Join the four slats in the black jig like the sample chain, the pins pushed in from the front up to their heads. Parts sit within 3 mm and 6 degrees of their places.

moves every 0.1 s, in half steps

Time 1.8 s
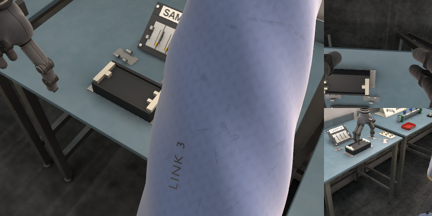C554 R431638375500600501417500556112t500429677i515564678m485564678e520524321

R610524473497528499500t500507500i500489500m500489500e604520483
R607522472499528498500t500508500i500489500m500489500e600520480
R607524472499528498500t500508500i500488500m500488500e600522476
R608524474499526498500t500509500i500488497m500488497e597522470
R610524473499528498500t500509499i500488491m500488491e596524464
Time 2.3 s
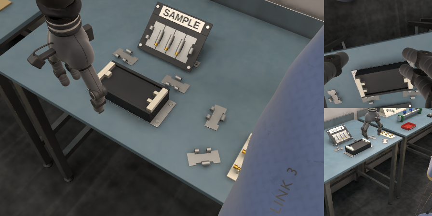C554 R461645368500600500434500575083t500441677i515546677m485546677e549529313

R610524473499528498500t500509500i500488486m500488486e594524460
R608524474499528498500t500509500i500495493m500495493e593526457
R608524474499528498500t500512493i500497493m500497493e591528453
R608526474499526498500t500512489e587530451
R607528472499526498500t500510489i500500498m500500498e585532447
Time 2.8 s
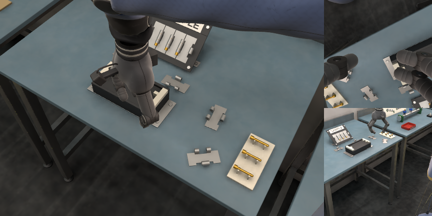C554 R491653361500600500456500590056t500458669i515537664m485537664e574536300

R605532473499528498500t500505501i500497499m500497499e583534446
R605536473499528498500t500497503i500501500m500501500e580538445
R600538476499526498500t500501497i500500499m500500499e575538445
R594542477499524498500t500502496i500499500m500499500e566540450
R582542480499520498500t500506496i500496499m500496499e557540457
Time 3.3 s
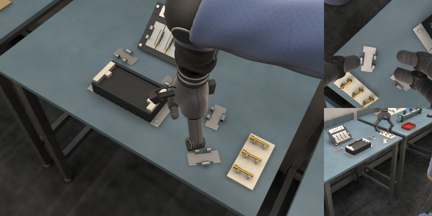C554 R518664354499600500479500598052t500462666i515536663m485536663e594546285

R571544481501518497500t500500496i500501500m500501500e550540461
R560550485501516497500t500499497e543542471
R549556486500512500500e536544479
R531550491500508500500
R515540494501504497500
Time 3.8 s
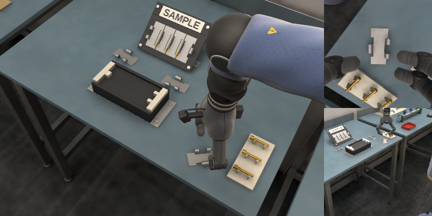C554 R532678350499600500490500599053t500461663i515537663m485537663e604556278

R501520497
R497504499
hold
hold
hold
hold
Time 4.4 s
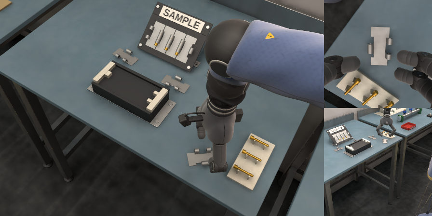C554 R532680350500600500490500599053t500461663i515537663m485537663e605558279

R495496498
R495494498
hold
hold
hold
R493512499
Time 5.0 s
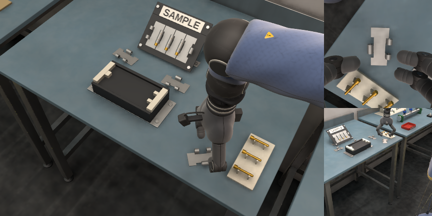C554 R532679350500600500490500599053t500461663i515537663m485537663e604557279

R489528501500498500500
R488540504501496502500
R490542503501496502500e501524515
R493536499
R495526498
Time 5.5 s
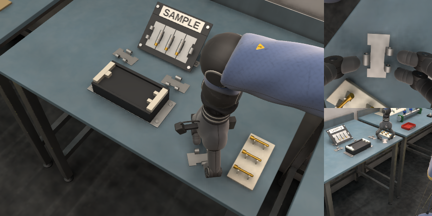C554 R530689351499600500488500599053t500461663i515537663m485537663e604562283

R496512497
R497502499
hold
hold
Rt500503497i500495497m500495497
Rt500505496
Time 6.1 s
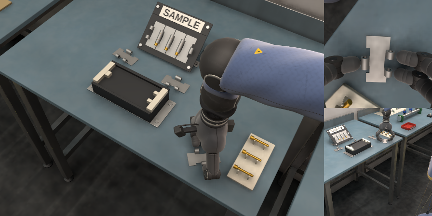C554 R530691351499600500488500599049t500463661i515535662m485535662e604564284

Ri500495497m500495497
Ri500496499m500496499
Rt500498502i500494500m500494500
Rt500496503m500499500
Rt500501501i500499499m500499499
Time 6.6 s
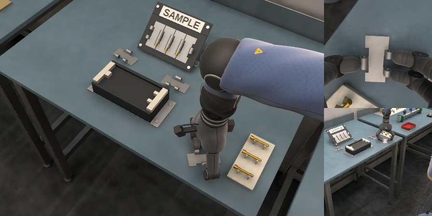C554 R530691351499600500488500599044t500462661i515529661m485530661e604564284

Rt500506498i500499498m500498498
Rt500510497i500498498m500495498
R497494499t500508497
R497486499t500507496i500495499m500494498
R496470500500498500500t500508495i500493498m500492498
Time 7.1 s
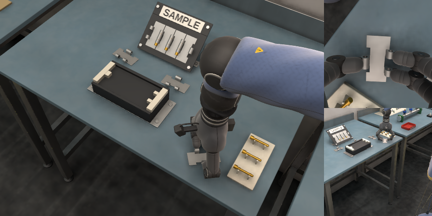C554 R530690351499600500487500599041t500466659i515530660m485530660e604563284

R491452505500496500500t500508496
R477434516500490500500i500493498e479462504
R462426531499484498500
R443432552499476498500
R428446566500470500500e436468560
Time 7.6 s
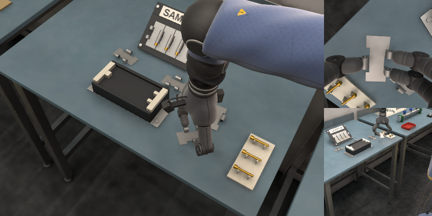C554 R522675358500600500476500597041t500466659i515530660m485530660e597553288

R415462580500462500500e421470574
R405474587502458499500e409478585
R400486590502456499500e404488588
R398492591502456499500e400494585
R400496590503456501500e397498580
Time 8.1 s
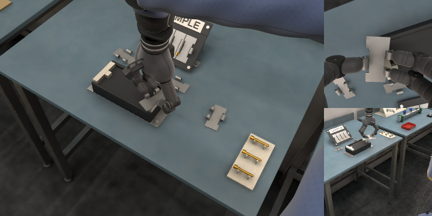C554 R495669384500600499438501578041t500466659i515530660m485529660e572547310

R402498589503456501500e398500573
R412502582503460501500e403506566
R424506571503466501500e416510555
R447514550503476501500
R469518527503486501500
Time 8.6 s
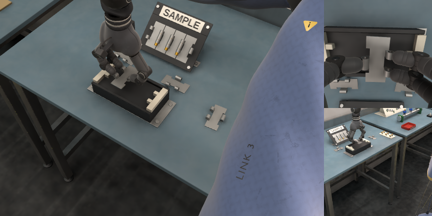C554 R476672403500600499417501556041t500466659i515530660m485529660e547547326

R487512509503494501500
R496502502
hold
hold
R498506496504498503500
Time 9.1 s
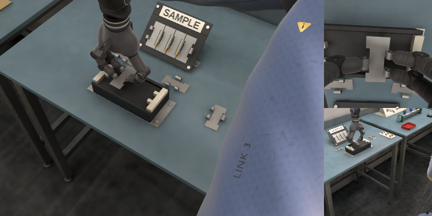C554 R475673404500600500416499554041t500466659i515530660m485529660e546549328

R499516494505498504500
R500516496
R499512498503500501500
R496512497
R496512497
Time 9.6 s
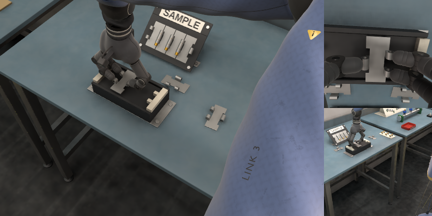C554 R475677403498600503415497553041t500466659i515530660m485529660e550552327

R497510499
R497508499
R499504498
hold
hold
hold
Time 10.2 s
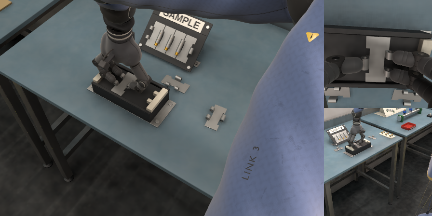C554 R476680403498600503415497553041t500466659i515530660m485529660e550553328

Rt500504498i500497499m500496499
R499496498t500501500i500499500m500499500
R499492498501500502500t500498500i500502500m500502500
R498490501503500505500t500497500i500503500m500503500
R493490504506500512500t500496501i500505500m500505500e534510487
R488490506509500518500t500495503i500506503m500507503
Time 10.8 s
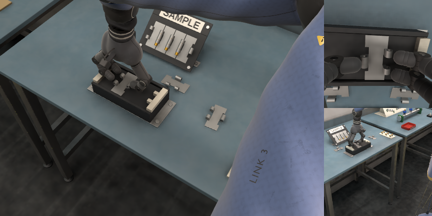C554 R475679404495600504416493553045t500464659i515532660m485531660e554554326

R482492509510500515500t500497503m500505503
R477494512507500510500t500499502i500503503
R471496513503500505500t500501501
R467498515t500502500
R471500513
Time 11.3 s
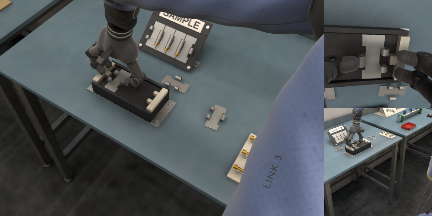C554 R469677408485598510417482552053t500461663i515537664m485537663e556557326

R476498510t500502499
R485498506t500501499
hold
Rt500501500
hold
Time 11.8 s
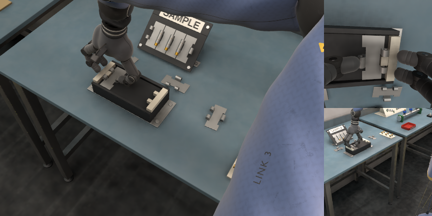C554 R466678409485598510417482553053t500461662i515537664m485537663e554558328

R497496499
R501494497
R504492495
R505484493e505490493
R505474493
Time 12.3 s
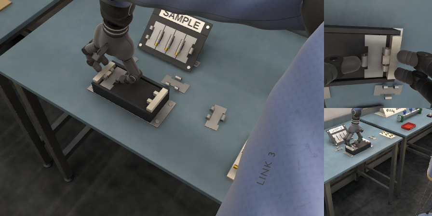C554 R468675408485598510417482552052t500462662i515537664m485537663e555556327

R516470492t500499500
R534474487499498498500
R564480476497498495500
R591488467496496493500e547482460
R612494460495496494500e557484453
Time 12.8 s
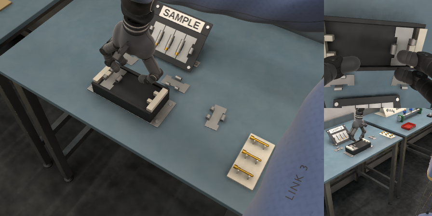C554 R481671404487599509416485551053t500461662i515537664m485537663e563551319

R619496456494496492500e559486449
R624496456495496491500e558488447
R623498455495494489500e555492449
R623500455495494489500e552494448
R619506457493496490500e547496451
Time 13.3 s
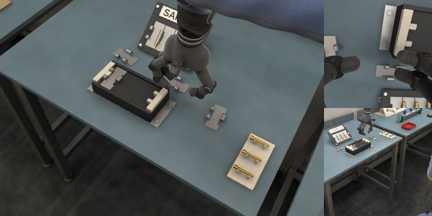C554 R518671390495600503412494547053t500461662i515537664m485537663e580548303

R609512462495496491500e542500458
R591518467496496493500e538512469
R572528474496498493500e542538481
R555536481496498493500e537550492
R534540487e521540502
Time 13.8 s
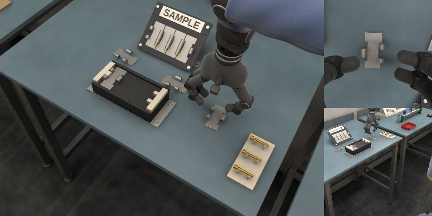C554 R539679383499600500411499545053t500461662i515537664m485537663e591553294

R514534493e510526506
R502520495
hold
R497496499
hold
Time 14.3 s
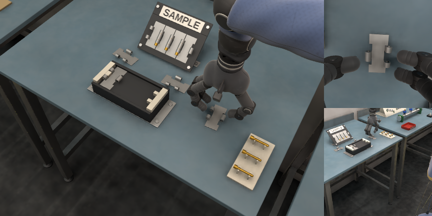C554 R540682382500600500411500545053t500461662i515537664m485537663e593556295

R498500501
R499516503
R497532504
R497538504
R498532501
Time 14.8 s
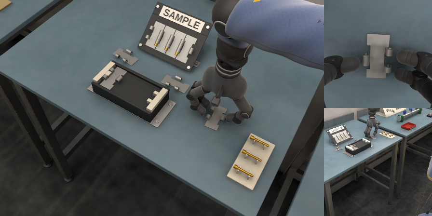C554 R540689383500600500411500545053t500461662i515537664m485537663e593560297

R499518498
hold
hold
hold
Rt500503497i500496496m500495496
Rt500505496i500495496
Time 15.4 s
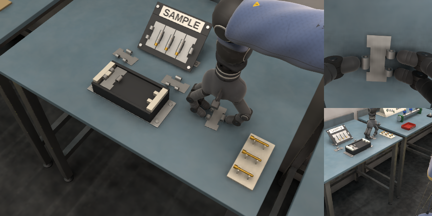C554 R541691383500600500411500545052t500462662i515536663m485536663e593562298

Rt500505497i500495497m500495497
Ri500496499m500496499
Rt500499501i500495500m500495500
Rt500497503i500499500m500500501
Rt500501501i500499499m500499499
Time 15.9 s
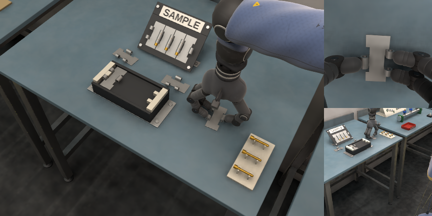C554 R541691383500600500411500545043t500465659i515531660m485531660e593562298

Rt500506499i500498498m500498498
R497496499t500508498i500495498m500495498
R497494499t500506498
R497488499t500508496i500492499m500493499
R495472498m500492499e495486498
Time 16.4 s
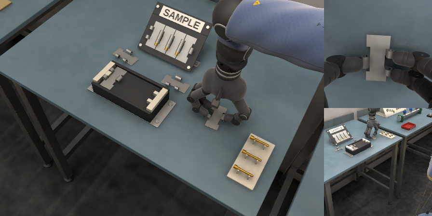C554 R541690383500600500411500545041t500466660i515530660m485530660e593561297

R489452501t500508495e491474496
R475434504e484468499
R457424509500502500500e474466507
R430430516499504498500m500493497e458466524
R405444522499504498500e445474542
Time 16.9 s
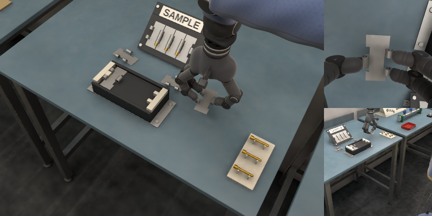C554 R532675386500600500411500546041t500466659i515529661m485529661e587552298

R386464527499506498500e435486558
R376480530500506500500e427496564
R372492530500506500500e420502568
R373496529500506500500e419506566
R385500526500506500500e424510562
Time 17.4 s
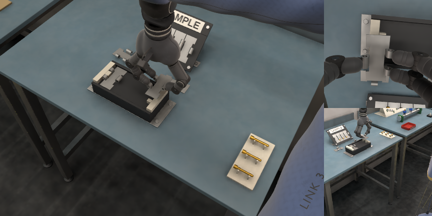C554 R497670395502600500414501552041t500466659i515529661m485529661e567549315

R401506522500506500500e434514552
R433514514e457518538
R459518508501502502500e479520524
R483510502
hold
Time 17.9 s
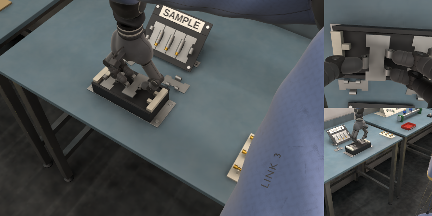C554 R484674398501600500416501554041t500466659i515529661m485529661e556552324

R497496499
hold
R497498499
R499504498505500504500
R502508499506500508500
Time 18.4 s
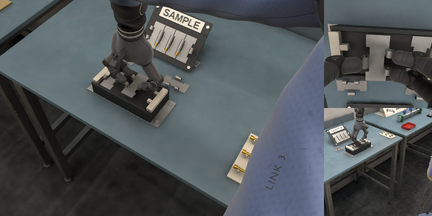C554 R484674398500600501416499554041t500466659i515529661m485529661e557552324

R502510499
R497510499
R495512498
R497512499
R499510498
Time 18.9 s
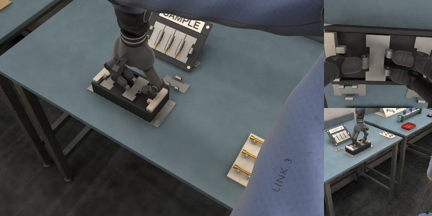C554 R484678398498600502416497554041t500466659i515529661m485529661e560556324

R499508498
hold
hold
hold
Rt500504499i500496499m500496499
R497496499499498498500t500500499i500499500m500499500
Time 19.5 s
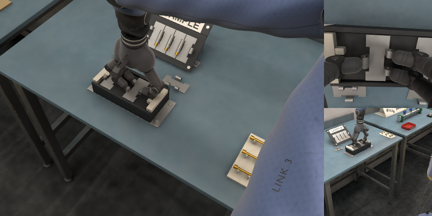C554 R484679398498600502416497554041t500466659i515529661m485529661e560557324

R496494497495498489500t500499501i500502500m500502500
R495492496487500480500t500497505i500503500m500503500
R499490494486500478500t500496508i500505500m500505500e417476531
R507490492487500480500t500498504i500507504m500507504e430478522
R516490487491500482500t500500499i500505503m500505503e447478511
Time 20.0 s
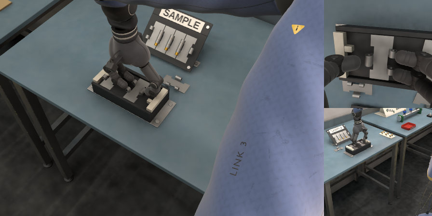C554 R486678397513599492416515552051t500462665i515535663m485535663e546551329

R519494485494500488500t500501496e460476505
R521496485496500493500t500500498i500501501m500501501e478474496
R523496484e497482490
R520498483e512494492
R518496486e515500494
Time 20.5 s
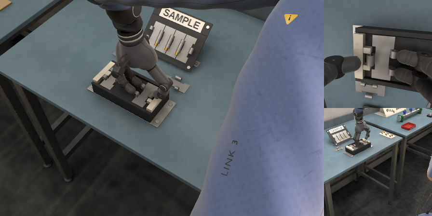C554 R492677393517598490417520552052t500462663i515538664m485538664e543545327

R509496491
hold
hold
Ri500500499m500500499
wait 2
R499498498
hold
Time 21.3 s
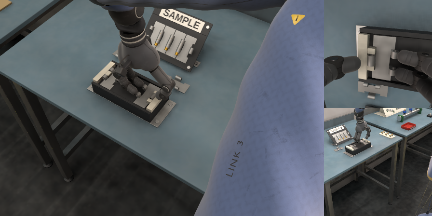C554 R493677392517598490417520552053t500462663i515538664m485538664e544545326

R499498498
Ri500499500m500499500
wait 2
R494496501m500499501
R490492503i500499501
R490484503
R493474504500502500500
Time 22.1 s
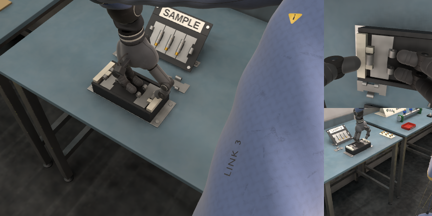C554 R492676393517598490417520552052t500462663i515537664m485537664e544544326

R508470512500508500500i500500499m500500499
R526472525500516500500t500499500i500500499
R556482548500532500500e507514505
R577494566500542500500e509530513
R573516563498540501500e510546520
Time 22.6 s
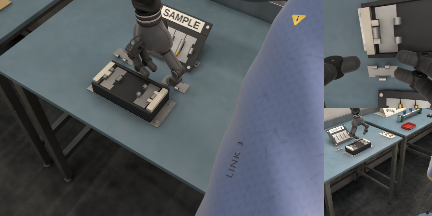C554 R501671400515598487427520566053t500462663i515537664m485537664e545546326

R556534548501532502500e509550522
R532542526502520499500
R513536511
R501522502
R497506499502500499500
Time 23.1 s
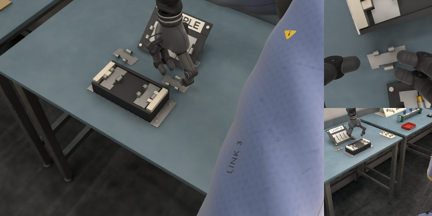C554 R512680410511598484442519579053t500461663i515537664m485537664e547555330

hold
hold
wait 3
R496496500
hold
hold
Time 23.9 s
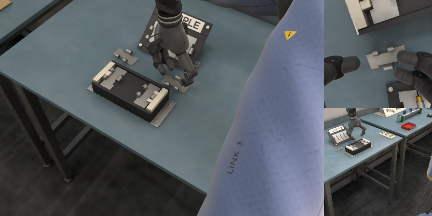C554 R512680410511598485442519579053t500461663i515537664m485537664e547555330

hold
R499514498
R499530498
R501540497
R506534495
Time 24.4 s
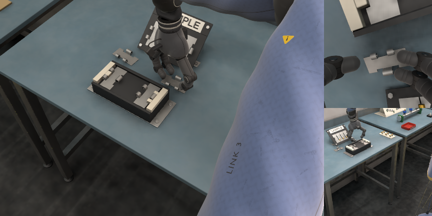C554 R512686410511598484442519579053t500461663i515537664m485537664e548558331

R520518485
R533504476e528498485
R540498473
R538496474
R538496474
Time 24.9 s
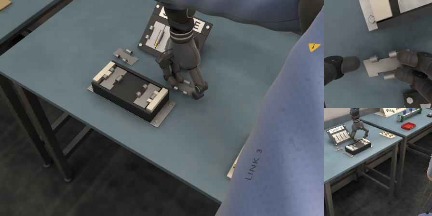C554 R519689405511598485442519579053t500461663i515537664m485537664e556558327

R539498475
R536498477
R527496479
R512490489
R499482498
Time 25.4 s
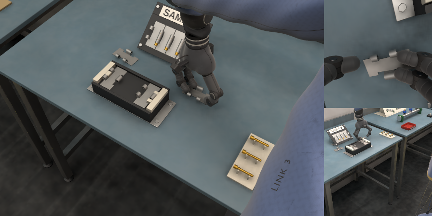C554 R529688399511598485442519579053t500461663i515537664m485537664e564557322

R494468501502490499500e487480497
R496460500503476501500
R496460500504450503500
R498470501505426504500e499464480
R497480504504408507500e503462476
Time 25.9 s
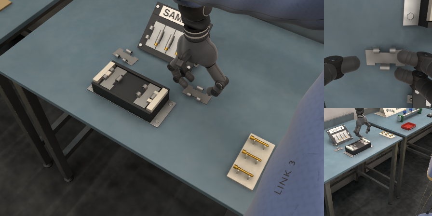C554 R528680400513599491418516555053t500461663i515537664m485537664e562548318

R497490504505402509500e511470474
R498496505503400510500e517478476
R500496504501398511500
R500496504498400510500e509484482
R500498504497402508500
